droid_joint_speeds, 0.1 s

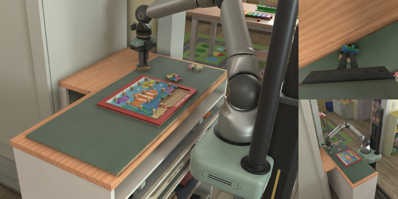R joints -120 -47 -120 91 -43 68 31, 557 -207 36, 0 0 -100, -37 -93 0, 11. Torso joints 373. Base. Camera -223 1082 643, 44 -77 -46, -86 -51 3

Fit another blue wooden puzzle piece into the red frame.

[0.09, 0.20, 0.09, 0.08, 0.16, 0.07, -0.16, 1.00, 0.007, 0.000, 0.000, 0.00]
